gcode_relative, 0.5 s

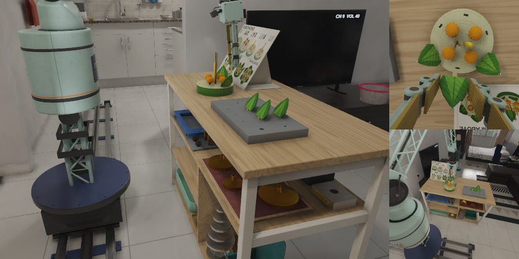R 738 -218 884, 11 -3 -99, 19 98 -1, 60. Camera 218 -1436 1119, 25 88 -40, 96 -27 0

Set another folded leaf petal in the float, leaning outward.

G91 G1 X0.9 Y5.1 Z-26.2 A0.0 B-0.2 C-0.6 S50.0
